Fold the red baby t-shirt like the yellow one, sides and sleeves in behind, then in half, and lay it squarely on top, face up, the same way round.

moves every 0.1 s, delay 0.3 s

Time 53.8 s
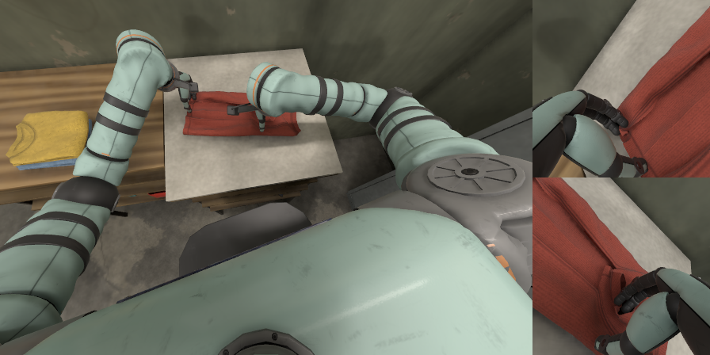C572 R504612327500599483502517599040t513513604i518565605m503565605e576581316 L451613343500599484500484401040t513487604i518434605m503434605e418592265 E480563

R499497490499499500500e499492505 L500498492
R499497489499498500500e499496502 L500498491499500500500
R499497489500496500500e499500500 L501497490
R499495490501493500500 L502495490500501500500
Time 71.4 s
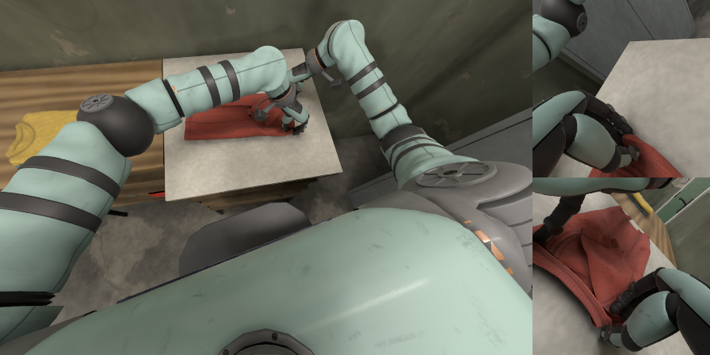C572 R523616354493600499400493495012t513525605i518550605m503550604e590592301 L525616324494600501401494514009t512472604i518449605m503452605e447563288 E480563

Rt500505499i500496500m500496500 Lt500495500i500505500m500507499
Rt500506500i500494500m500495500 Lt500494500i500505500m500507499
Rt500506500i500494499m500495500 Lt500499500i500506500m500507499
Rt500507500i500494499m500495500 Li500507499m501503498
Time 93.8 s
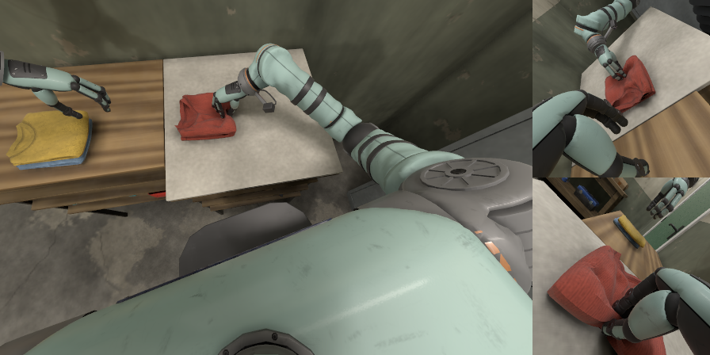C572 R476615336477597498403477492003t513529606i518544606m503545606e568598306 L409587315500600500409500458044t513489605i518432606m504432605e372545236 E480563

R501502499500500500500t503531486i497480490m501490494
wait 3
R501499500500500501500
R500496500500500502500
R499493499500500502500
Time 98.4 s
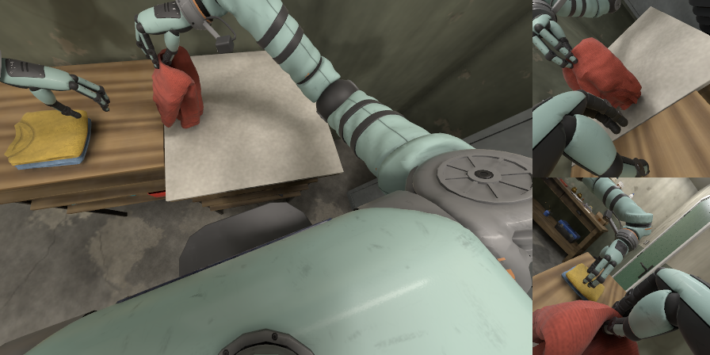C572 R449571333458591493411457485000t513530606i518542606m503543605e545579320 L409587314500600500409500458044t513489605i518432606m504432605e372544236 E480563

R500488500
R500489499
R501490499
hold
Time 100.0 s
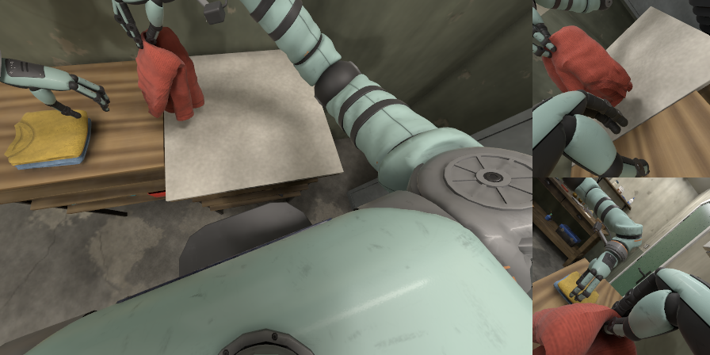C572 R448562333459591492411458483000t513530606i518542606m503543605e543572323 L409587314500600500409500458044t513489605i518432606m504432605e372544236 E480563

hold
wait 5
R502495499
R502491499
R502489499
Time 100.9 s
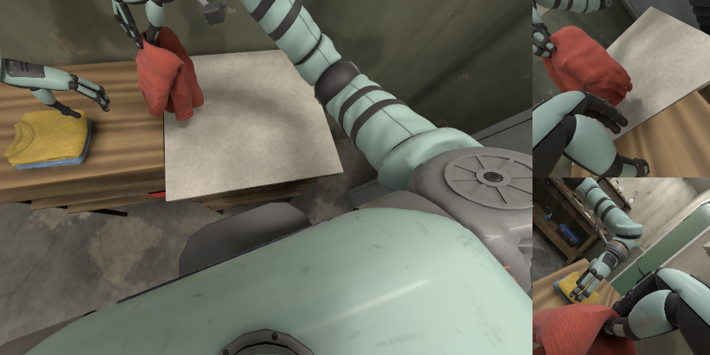C572 R448562333459591492411458483000t513530606i518542606m503543605e543572323 L409587314500600500409500458044t513489605i518432606m504432605e372544236 E480563

R501488500
R501488500
R502490499
R502494499
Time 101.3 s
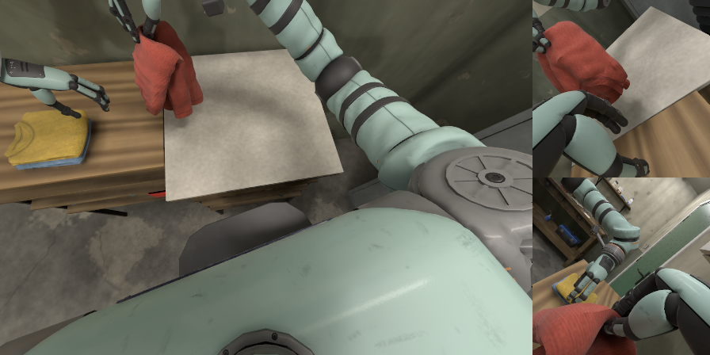C572 R448558333459591492411458483000t513530606i518542606m503543605e543570324 L409587314500600500409500458044t513489605i518432606m504432605e372544236 E480563

hold
hold
hold
hold
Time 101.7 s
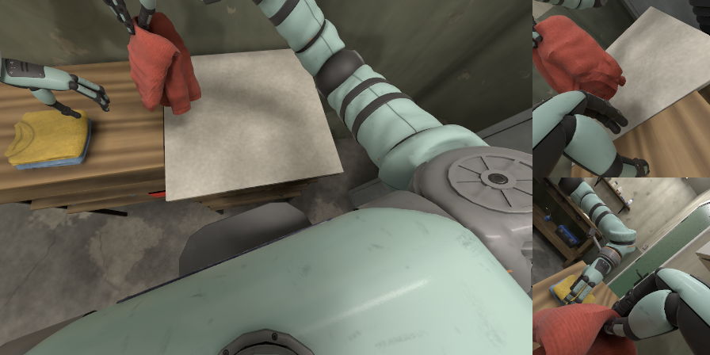C572 R448556333459591492411458483000t513530606i518542606m503543605e542568324 L409587314500600500409500458044t513489605i518432606m504432605e372544236 E480563

hold
B500501500
B501506500
R501498499 B502514500
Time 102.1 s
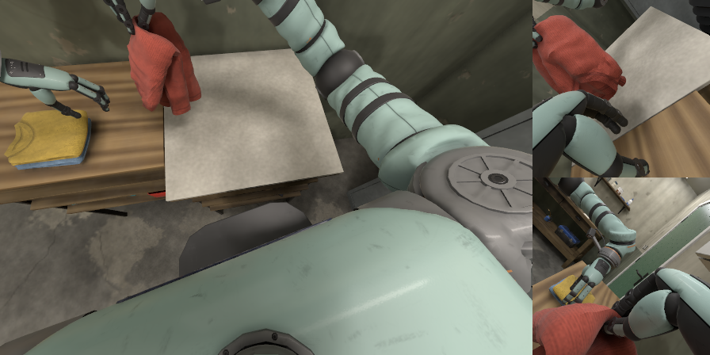C572 R448556333459591492411458483000t513530606i518542606m503543605e542568324 L409587314500600500409500458044t513489605i518432606m504432605e372544236 E480563

B502522500
B503530500
B504538501
B505545501
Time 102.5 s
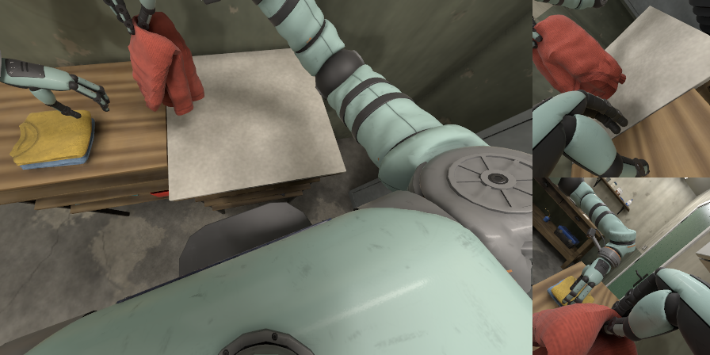C572 R448556333458590491411457483000t513530606i518542606m503543605e541568324 L409587314500600499409500458044t513489605i518432606m504432605e371544235 E480563

B505550500
B506555500
B507560501
B507564501
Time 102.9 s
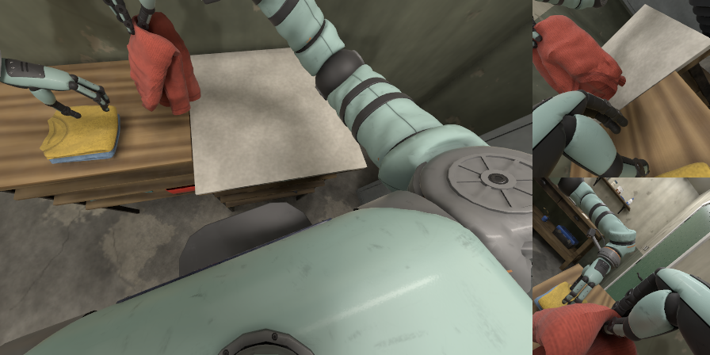C572 R448556333458591492411458483000t513530606i518542606m503543605e542568324 L409587314500600499409500458044t513489605i518432606m504432605e372544235 E480563

B507566501
B507568500
B507568500
B507568501
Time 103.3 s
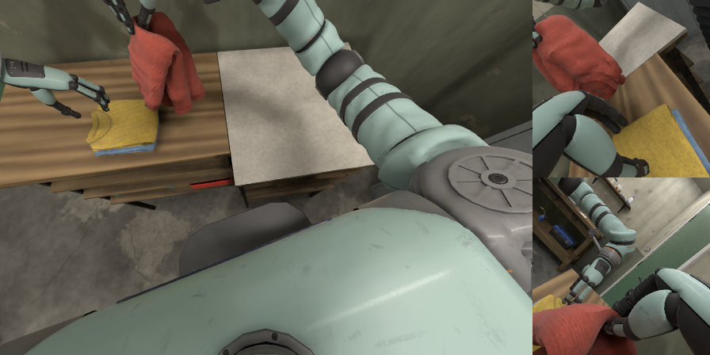C572 R448556333459591492411458483000t513530606i518542606m503543605e542568324 L409587314500600499409500458044t513489605i518432606m504432605e372544235 E480563

B507567501
B507565501
B507560501
B506556500
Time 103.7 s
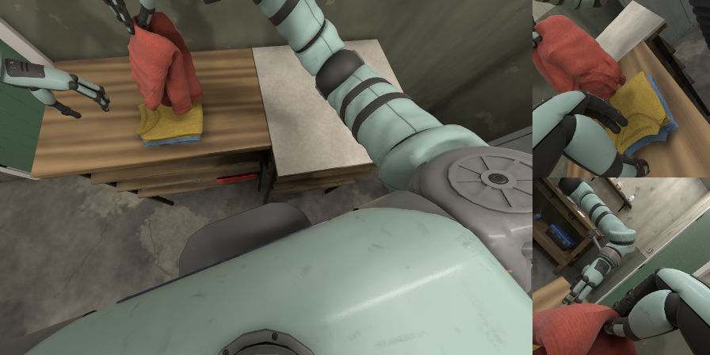C572 R448556333459591492411458483000t513530606i518542606m503543605e542568324 L409587314500600500409500458044t513489605i518432606m504432605e372544236 E480563

B505551500
B505546500
B504539501
B503532501
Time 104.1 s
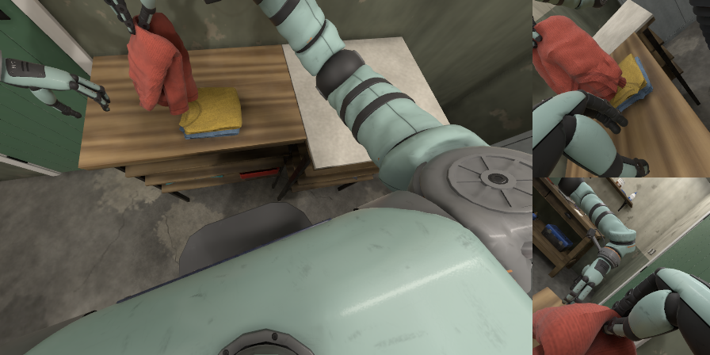C572 R448556333459591492411458483000t513530606i518542606m503543605e544568324 L410587314501600500409500458044t513489605i518432606m504432605e373544236 E480563

B503524500
B502516500
B501508500
hold
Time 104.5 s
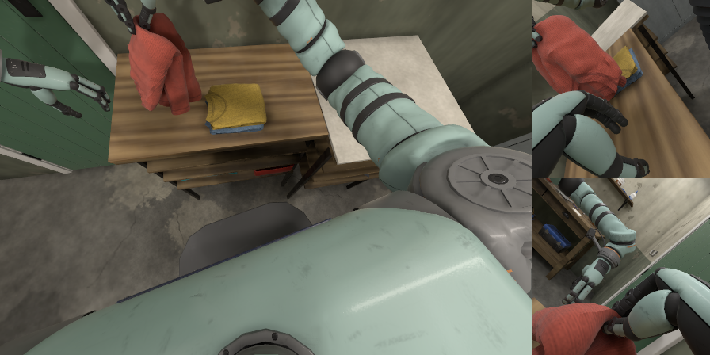C572 R449556334459591492411458483000t513530606i518542606m503543605e544568325 L410587314501600500409500458044t513489605i518432606m504432605e373544236 E480563

hold
hold
hold
hold
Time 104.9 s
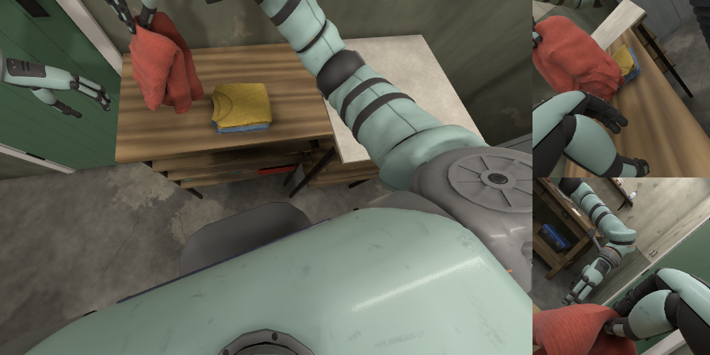C572 R448556334458591492411458483000t513530606i518542606m503543605e543568324 L410587314500600500409500458044t513489605i518432606m504432605e372544236 E480563

hold
hold
hold
hold
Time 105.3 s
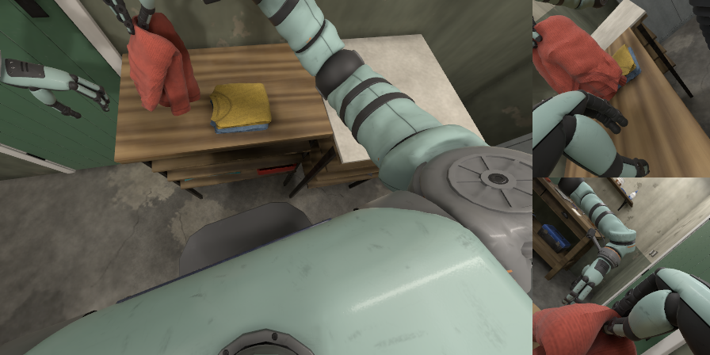C572 R448556333459591492411458483000t513530606i518542606m503543605e543568324 L409587314501600500409500458044t513489605i518432606m504432605e372544236 E480563

hold
hold
hold
hold
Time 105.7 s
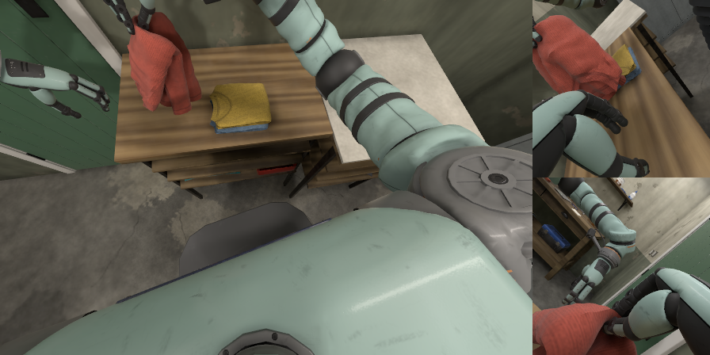C572 R448556333459591492411458483000t513530606i518542606m503543605e542568324 L409587314500600500409500458044t513489605i518432606m504432605e372544236 E480563

hold
hold
hold
hold
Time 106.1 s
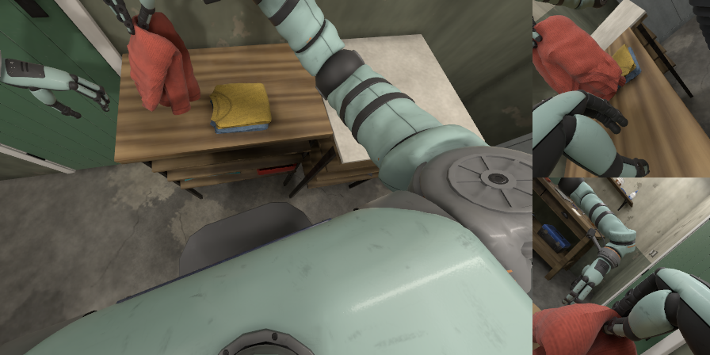C572 R448556333459591492411458483000t513530606i518542606m503543605e542568324 L409587314500600500409500458044t513489605i518432606m504432605e372544236 E480563

R502501499
R502503500
R502505500
R502506500
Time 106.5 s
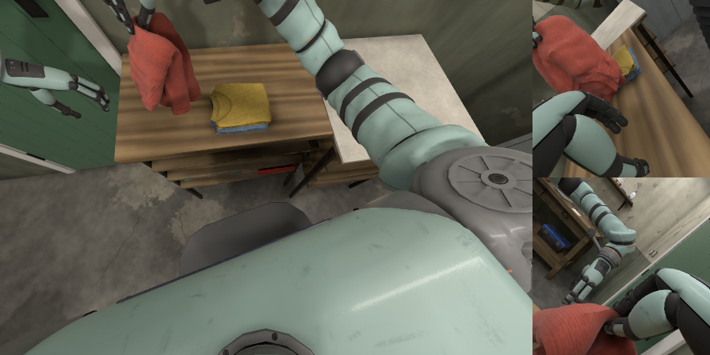C572 R448556333459591492411458483000t513530606i518542606m503543605e543568324 L409587314500600500409500458044t513489605i518432606m504432605e372544236 E480563

R502507500
R502508500
R503508500
R504509500
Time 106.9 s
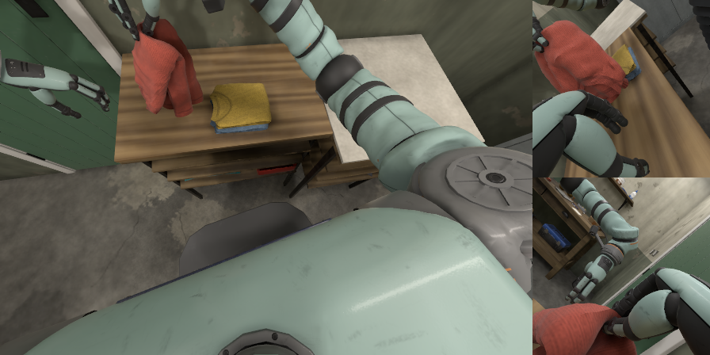C572 R448560334459591492411458483000t513530606i518542606m503543605e543571324 L409587314500600500409500458044t513489605i518432606m504432605e372544236 E480563

R504509500
R505509500500501500500
R505510500
R506509501
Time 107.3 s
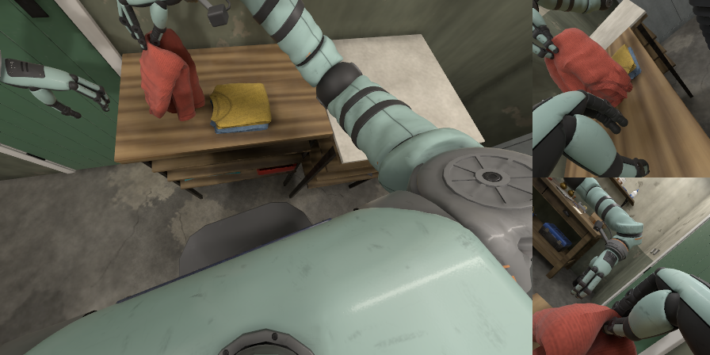C572 R449564334458591492411458483000t513530606i518542606m503543605e545574322 L409587314500600500409500458044t513489605i518432606m504432605e372544236 E480563

R508509501
R509508501
R511508501
R513507501
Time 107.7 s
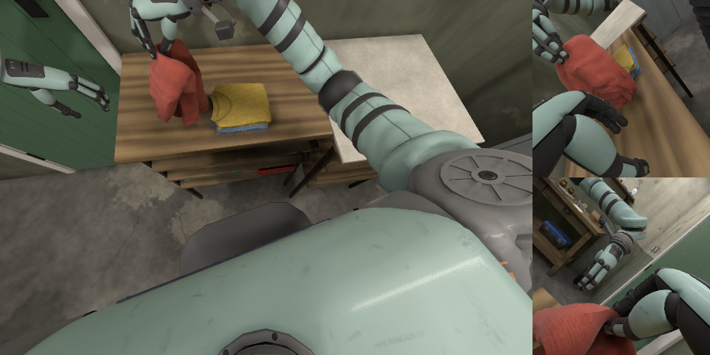C572 R451569335459591492411458484000t513530606i518543606m503543605e547577321 L409587314500600500409500458044t513489605i518432606m504432605e372544236 E480563

R514507502
R515507502
R514507501
R513507501
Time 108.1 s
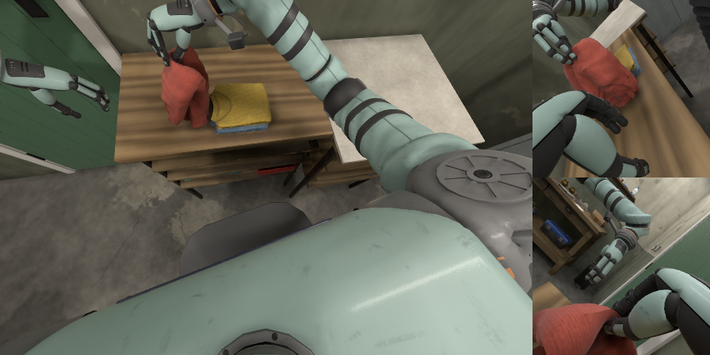C572 R456573336458591492411458484000t513530606i518543606m503543605e552580320 L409587314500600500409500458044t513489605i518432606m504432605e372544236 E480563

R513507501
R512506501
R511506501
R511506501
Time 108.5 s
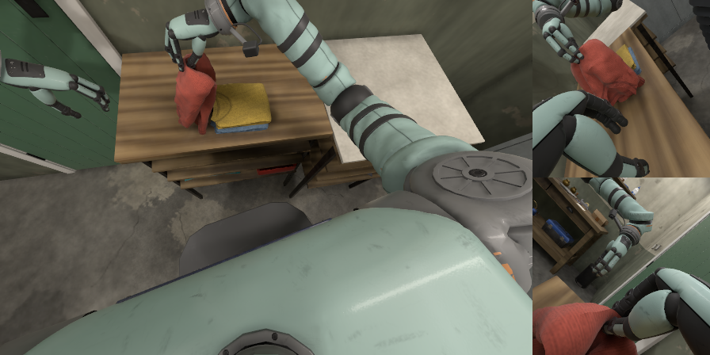C572 R462577337458591492411458484000t513530606i518543606m503543605e557583318 L409587314500600500409500458044t513489605i518432606m504432605e372544236 E480563

R510506501e504507495
R510505501
R509504501
R508504501
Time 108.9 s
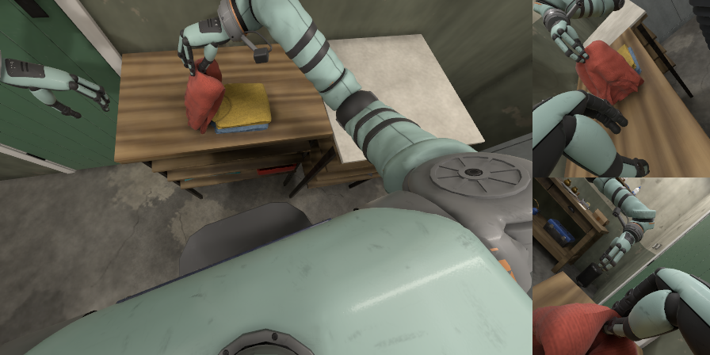C572 R466581337458591492411458484000t513530606i518543606m503543605e560586317 L409587314500600500409500458044t513489605i518432606m504432605e372544236 E480563

R507503500
R507503500
R506502500
R505501500
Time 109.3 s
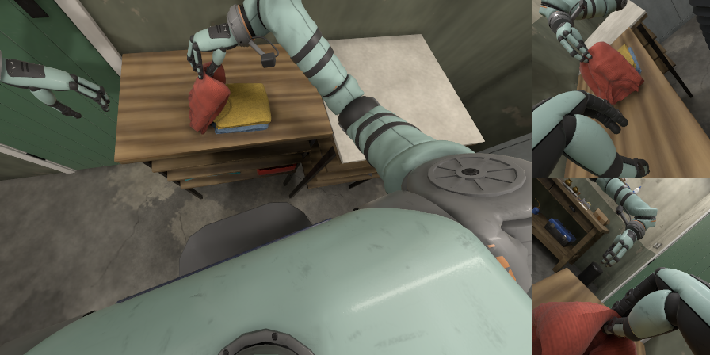C572 R469583338458591492411458484000t513530606i518543606m503543605e563587315 L409587314500600500409500458044t513489605i518432606m504432605e372544236 E480563

hold
hold
R501499499
hold
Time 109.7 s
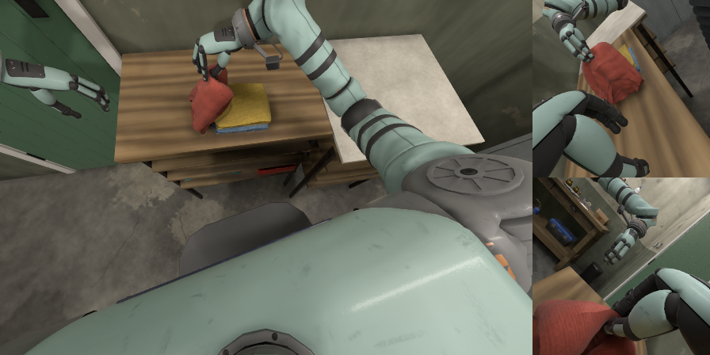C572 R471584338459591492411458484000t513530606i518543606m503543605e564588315 L409587314500600500409500458044t513489605i518432606m504432605e372544236 E480563

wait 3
R503500500
R505501500
R507502500
R508503500
R509504500
R510505501
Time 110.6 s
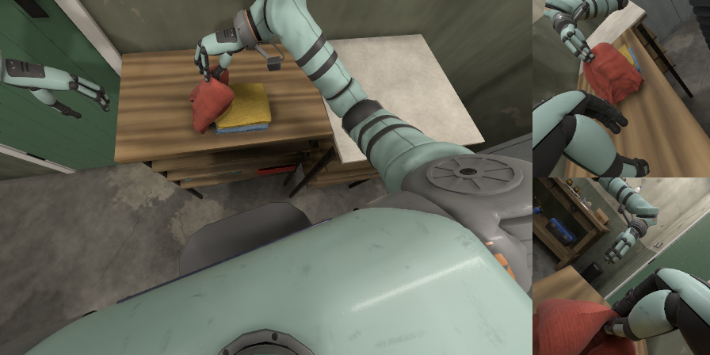C572 R472585339459591492411458484000t513530606i518543606m503543605e566589314 L409587314500600500409500458044t513489605i518432606m504432605e372544236 E480563

R511506501
R511506501
R512506501
R513507501
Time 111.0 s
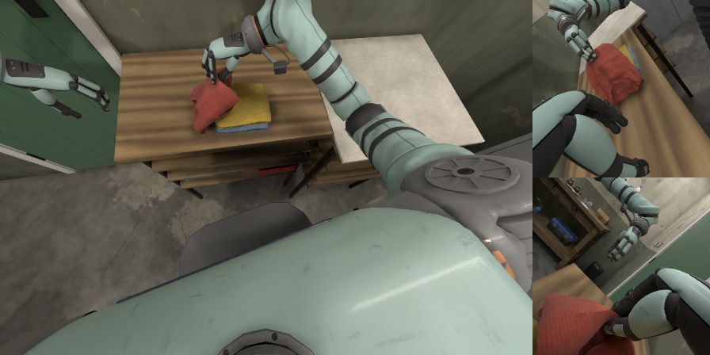C572 R476588339458591492411458484000t513530606i518543606m503543605e569590312 L409587314500600500409500458044t513489605i518432606m504432605e372544236 E480563

R513507502
R513508502
R513508502501500499500
R513508501501500498500
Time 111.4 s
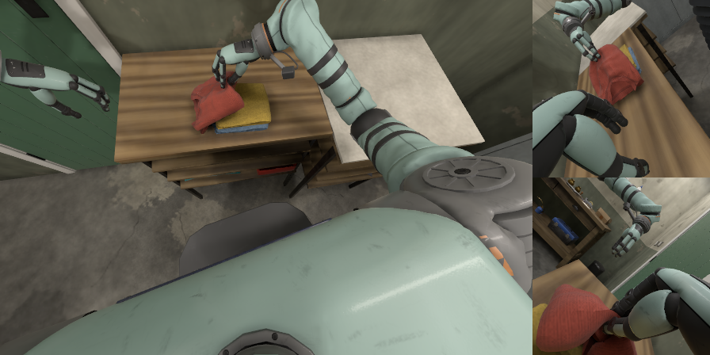C572 R481591340458591492411458484000t513530606i518543606m503543605e573592310 L409587314500600500409500458044t513489605i518432606m504432605e372544236 E480563

R513507501
R513507501500500499500
R512507501500500498500
R511506501
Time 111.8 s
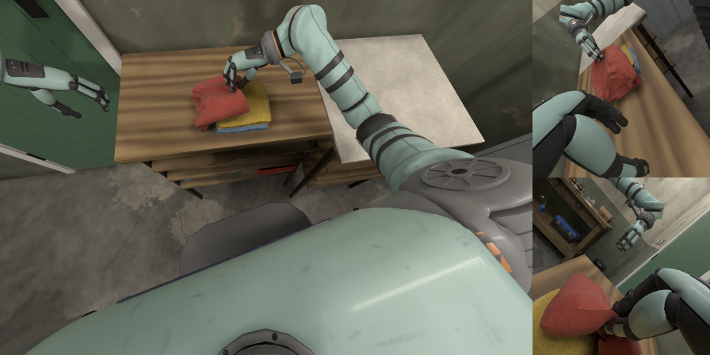C572 R487596341460591493410459484000t513530606i518543606m503543605e577593308 L409587314500600500409500458044t513489605i518432606m504432605e372544236 E480563

R511505501500500498500e502502497
R510505501501500497500
R508504501
R508503501501500498500
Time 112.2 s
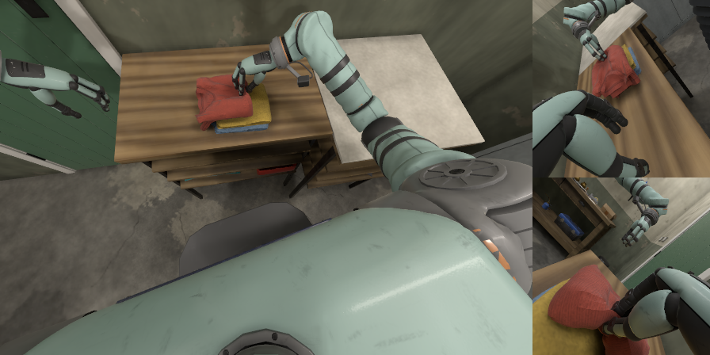C572 R492599342462592493409461484000t513530606i518543606m503543605e580593306 L409587314500600500409500458044t513489605i518432606m504432605e372544236 E480563

R507503501500500498500
R505502500500500498500
R503500499
hold
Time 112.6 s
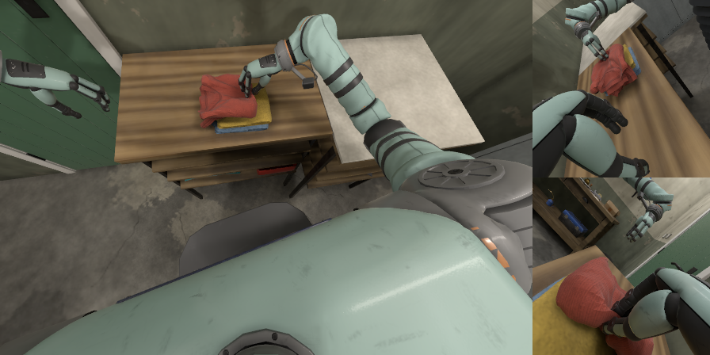C572 R495602343465593494408465483000t513530606i518542606m503543605e582593305 L409587314500600500409500458044t513489605i518432606m504432605e372544236 E480563

R501499499
hold
hold
hold
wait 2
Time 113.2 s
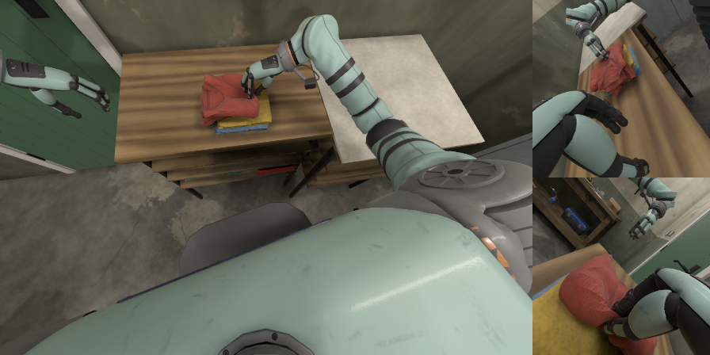C572 R496602343466594494408466483000t513530606i518542606m503543605e582593305 L409587314500600500409500458044t513489605i518432606m504432605e372544236 E480563

hold
R499495499
R497492499
R496490498500500501500
R494488498
R493486498500500501500
R492485497
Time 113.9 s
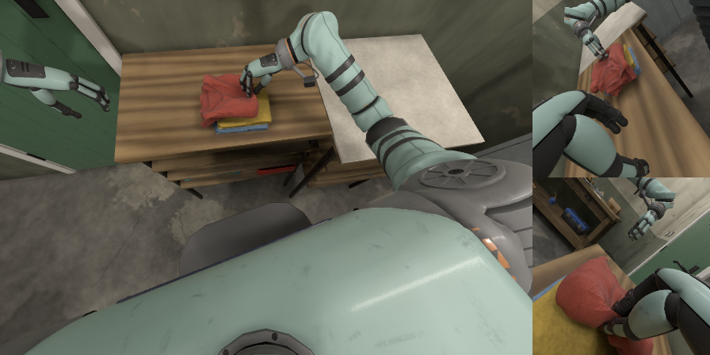C572 R495600343466594494408465483000t513530606i518542606m503543605e581592306 L409587314500600500409500458044t513489605i518432606m504432605e372544236 E480563

R491484497500500501500
R490483497500500502500
R489481497
R488481497500500502500
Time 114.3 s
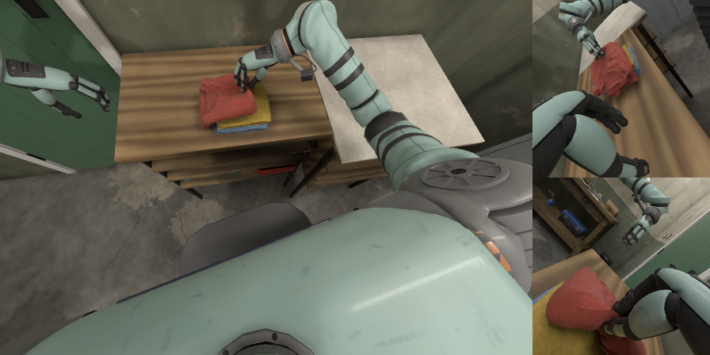C572 R491594342465593494408464483000t513530606i518542606m503543605e579590309 L409587314500600500409500458044t513489605i518432606m504432605e372544236 E480563

R486481496
R485481496499500501500
R484481496499500502500
R483481496
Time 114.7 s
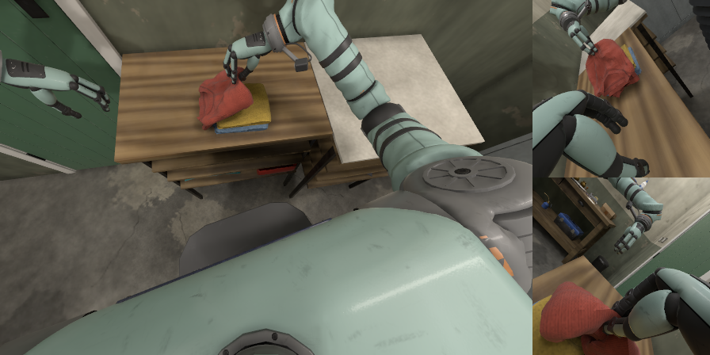C572 R485586341463593494409462483000t513530606i518542606m503543605e576587313 L409587314500600500409500458044t513489605i518432606m504432605e372544236 E480563

R484480496500500502500
R485480496e483493508
R486480496
R488479497500500501500
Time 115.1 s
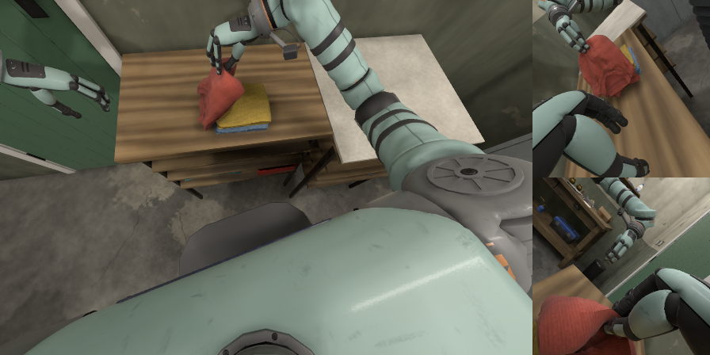C572 R478578340461592493410460484000t513530606i518542606m503543605e570583317 L409587314500600500409500458044t513489605i518432606m504432605e372544236 E480563

R489479497
R489479496500500501500
R490480496
R491481497500500501500
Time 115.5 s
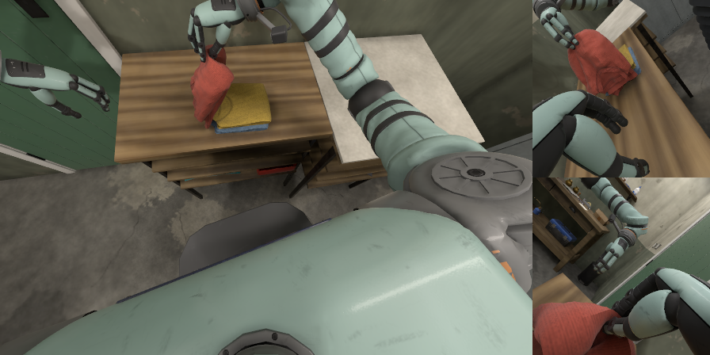C572 R471570339460591493410459484000t513530606i518542606m503543605e564578321 L409587314500600500409500458044t513489605i518432606m504432605e372544236 E480563

R492483498
R494484498500500501500
R495485498
R496487498
